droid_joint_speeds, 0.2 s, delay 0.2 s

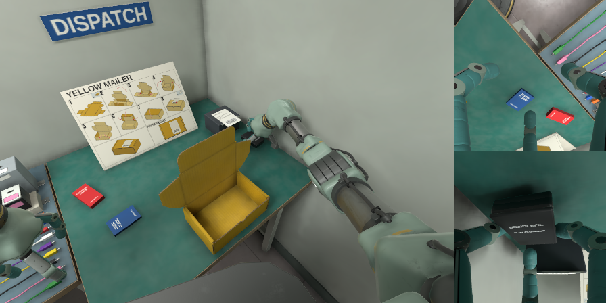R joints 55 25 -28 44 65 -68 -57, 752 -341 843, 57 14 -81, 19 94 29, 49, tips 0 -39 146, 30 24 146, -18 10 142. L joints 94 61 -95 133 121 -105 24, 371 269 975, 3 -1 -100, -17 98 -1, 85, tips 0 50 146, 43 -25 147, -44 -25 147. Torso joints 391. Base. Head -18 44. Camera 105 -25 1430, 68 -22 -69, -31 -95 0

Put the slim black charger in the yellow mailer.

[0.01, 0.01, 0.01, 0.02, 0.01, -0.04, 0.02, 0.76, 0.000, 0.000, 0.000, 0.000, 0.000, 0.000, 0.000, 0.000, 0.000, 0.00, 0.00, 0.00, 0.00, 0.00, 0.00, 0.00, 0.40, 0.000, 0.000, 0.000, 0.000, 0.000, 0.000, 0.000, 0.000, 0.000, 0.000, 0.000, 0.000, 0.00, 0.00, 0.00]
